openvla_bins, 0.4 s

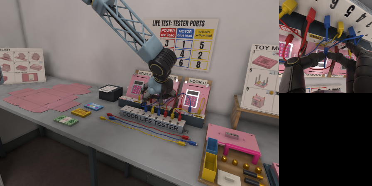R 104 25 825, 6 50 86, -99 -6 11, 3, tips 0 -13 157, 30 73 179, 0 13 162, -30 95 176. Base. Camera 402, 5 -94 -34

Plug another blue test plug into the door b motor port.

128 129 128 128 130 130 0 128 128 128 128 128 128 128 128 128 128 128 128 128 128 128
